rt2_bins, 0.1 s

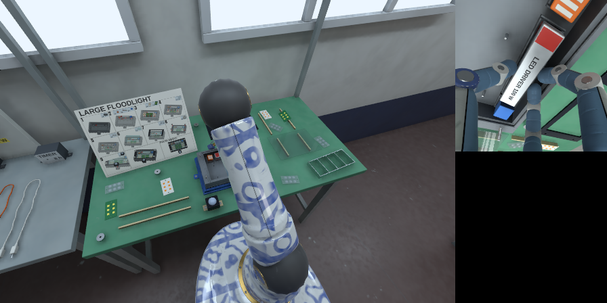R 555 -34 863, 7 -3 -100, 100 -2 7, 24, tips 0 -27 147, 12 11 143, -12 11 143. Base. Camera 13 129 1537, 61 -19 -77, -29 -96 0

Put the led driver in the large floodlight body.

0 128 128 129 128 128 128 208 128 128 128 129 128 128 128 128 128 128 128 128
